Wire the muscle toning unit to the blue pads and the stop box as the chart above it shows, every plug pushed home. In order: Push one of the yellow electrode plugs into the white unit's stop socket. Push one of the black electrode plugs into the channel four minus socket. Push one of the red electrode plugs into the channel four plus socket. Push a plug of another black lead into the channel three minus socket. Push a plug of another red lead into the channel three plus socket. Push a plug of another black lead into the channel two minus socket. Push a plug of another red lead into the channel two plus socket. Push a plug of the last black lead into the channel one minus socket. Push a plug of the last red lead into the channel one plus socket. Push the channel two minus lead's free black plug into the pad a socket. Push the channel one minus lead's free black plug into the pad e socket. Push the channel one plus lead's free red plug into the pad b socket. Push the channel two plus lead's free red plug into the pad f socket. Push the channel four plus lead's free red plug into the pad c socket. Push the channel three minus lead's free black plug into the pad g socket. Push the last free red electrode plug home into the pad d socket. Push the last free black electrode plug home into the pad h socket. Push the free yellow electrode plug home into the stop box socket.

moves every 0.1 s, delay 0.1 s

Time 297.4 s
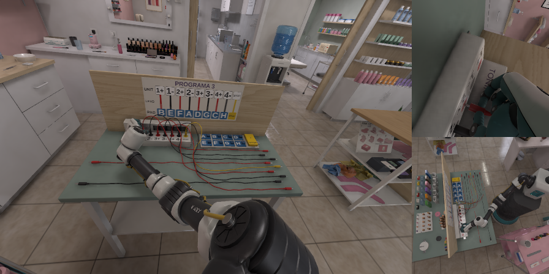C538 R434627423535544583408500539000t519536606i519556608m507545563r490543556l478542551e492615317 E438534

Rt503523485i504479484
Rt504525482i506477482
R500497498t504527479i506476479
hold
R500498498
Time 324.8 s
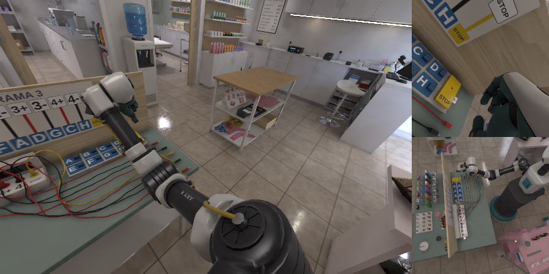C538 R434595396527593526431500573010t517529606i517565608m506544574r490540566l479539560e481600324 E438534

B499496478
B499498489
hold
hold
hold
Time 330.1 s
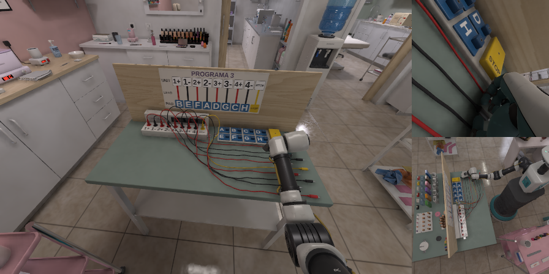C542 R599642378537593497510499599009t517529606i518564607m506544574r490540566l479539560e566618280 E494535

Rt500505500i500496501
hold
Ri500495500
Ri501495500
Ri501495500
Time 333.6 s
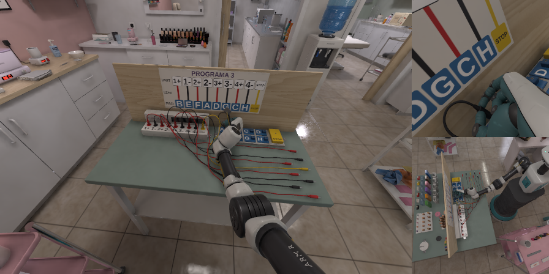C542 R531625424462543582591500542000t517537605i519557608m507545562r490543556l478542551e530606294 E494535

Rt504518489i504482488m500501499r500501499l500500499
R500498498t503513492i503486491
Rt503513493i503487492
Rt502513493l501500500
Ri503486492m500500501r500500501
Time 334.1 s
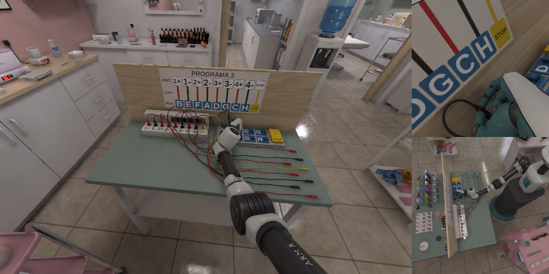C542 R531626424462542582591500542000t517537605i518557608m507546562r490544555l478542550e531606295 E494535

hold
hold
hold
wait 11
R498501503496500498500
R497503506492500496500
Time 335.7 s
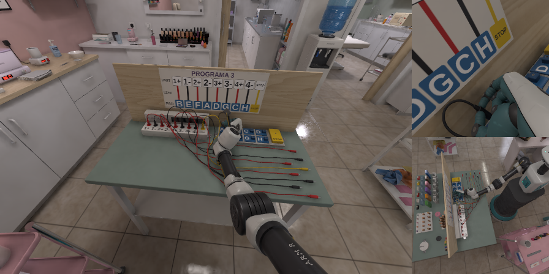C542 R531626424462544582591500542000t517536605i518557608m507546562r490543556l478542550e531604296 E494535

R497502505
R498501501497500498500
R499501498
R500500498
R499501498
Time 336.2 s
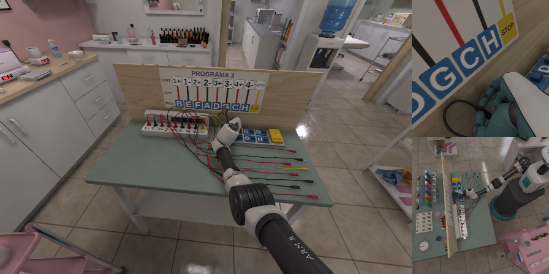C542 R530628426464550579591500542000t517536605i518557608m507546562r490543556l478542550e530600298 E494535

R499500497
R499500496
R500500495
R500501495t503517491i504483489l500500501
R501500494
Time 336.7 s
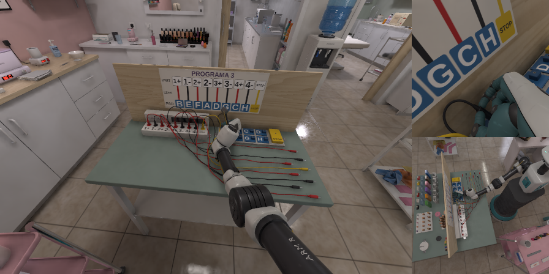C542 R530629425464550579591500542000t517536605i518556608m507546562r490543556l478542550e530602297 E494535

R503500492t502514492i503486491
R504501489t503517490i504483489
R503503491t503520488i505480486
R501506494t503523485i505478483
Rt503526482i506475480
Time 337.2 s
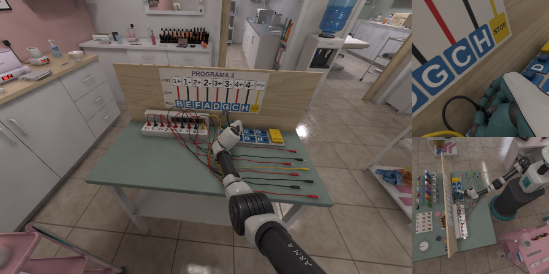C542 R531629423464549579591500542000t518536606i518557609m507546563r490543556l478542551e530606295 E494535

R501504497499501500500t504528479i507473477
R501502497t504529477i507472475
hold
hold
hold
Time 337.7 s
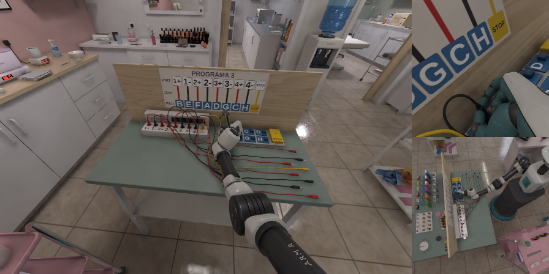C542 R531630422464549579591500542000t518538606i519558609m507546563r490543556l478542551e530605295 E494535

R500502497497500498500
R500503497494500497500
R499504496493500496500
R499506496494500495500
R499509496496501495500
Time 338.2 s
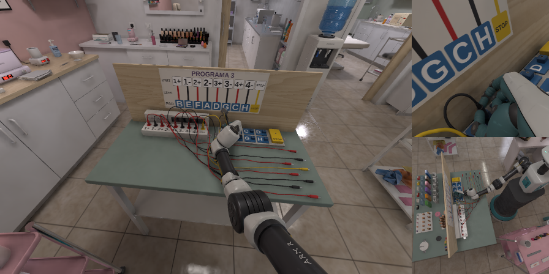C542 R531630422466556576591498542000t519538606i519558609m507546563r490543556l478542551e529604296 E494535

R500511496498501495500
R500513495499500495500
R500514495500500496500
hold
Rt502524482
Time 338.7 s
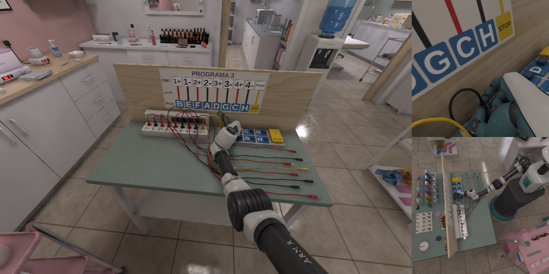C542 R529633423469558576590492543000t520547599i519555608m507546563r490543556l478542551e529603296 E494535

R506506494t503518490i507473475
Ri506476477
Rt502518492i506475476
R507504494t502515494i506478479m500499501
R505503495500502500500t499502501i502491489m500499505r500498504l501498502
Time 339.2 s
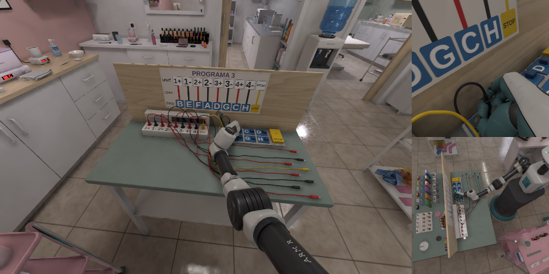C542 R529633422470559575590491543000t520548598i519551609m507545563r490543556l478543551e529603296 E494535

R504500495t498487507i499507497m500499507r500498507l501497506
R503498496501501501500t497482509i498513499m500498508r500498508l501497507
R503495495502501503500t498482509i498513498m500499507r500499505l500498507
R505492493503503505500t499490503i498510498r500499503l499499505
R506487492505503506500i499506498l500500502
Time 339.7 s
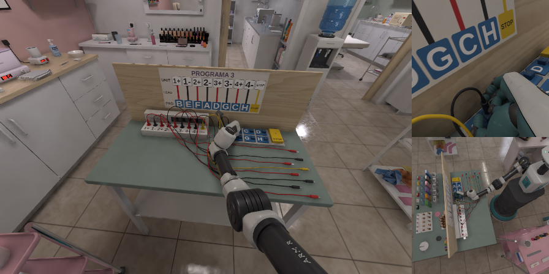C542 R530632421469557576591493542010t517530607i517566608m507543574r490540565l479539559e528604295 E494535

R506485492505504506500i500500499r500500501
R506488493504504506500i500497501
R504489494504503506500
R503492495503502504500
Ri500499500
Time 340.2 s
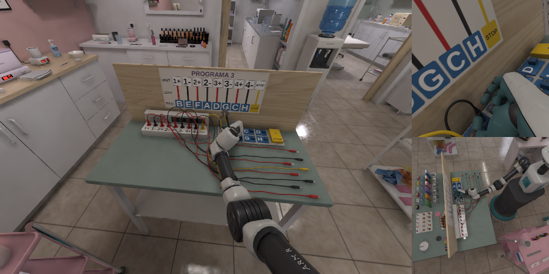C542 R533627419468549581593500536011t517529607i517565608m507543574r490540566l479539560e529609291 E494535

hold
hold
hold
hold
hold
R499499502
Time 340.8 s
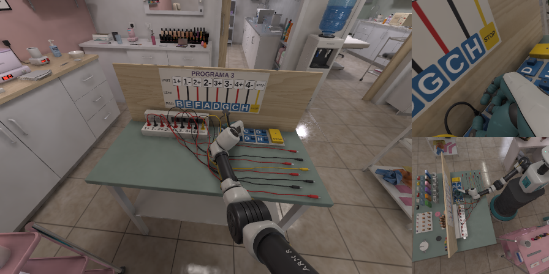C542 R533627419469548582593500536010t517529607i517565608m507543574r490540566l479539560e529609291 E494535

R498500505
R497500506
R497499505
R498499503
hold
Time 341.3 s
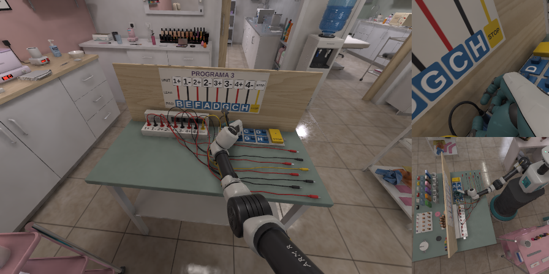C542 R532627422469548582593500536010t517529607i517565608m507543574r490540566l479539560e529606294 E494535

hold
hold
Rt500505500i501495500
hold
Ri501495500
Ri500495500
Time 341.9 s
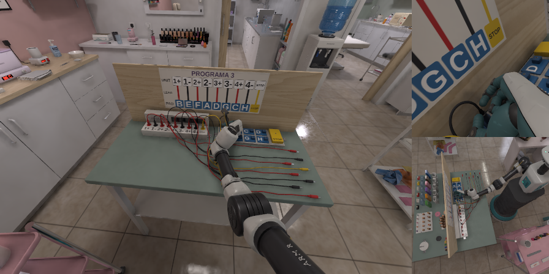C542 R532628422469548582593500536003t517533607i518560608m507543574r490540566l479539560e529606294 E494535

Rt500501500i500495500
Rt500502500i500495500
Rt500503500i501495500
Rt500503500i501495500
Rt500499499i500499499
